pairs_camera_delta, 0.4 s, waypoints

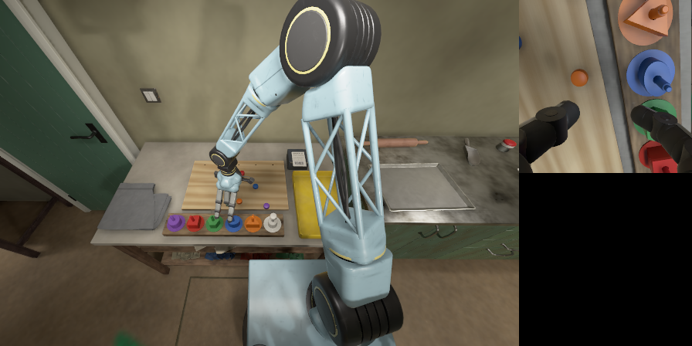R -121 103 899, 0 63 78, -25 75 -61, 53, tips 0 -39 176, 30 125 157, 0 37 178, -30 122 160. Base. Camera 924, 0 -62 -78

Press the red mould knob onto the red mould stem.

position x=+10 y=-120 z=+100 rotation rx=-0.5 ry=+14.6 rz=+19.5 grip=+1 thumb thumb_x=+0 thumb_y=-1 thumb_z=+0 index index_x=+0 index_y=+0 index_z=+0 middle middle_x=+0 middle_y=+0 middle_z=+0 ring ring_x=+0 ring_y=+3 ring_z=-3 | base forward=+0 left=+0 turn_left=+0.0
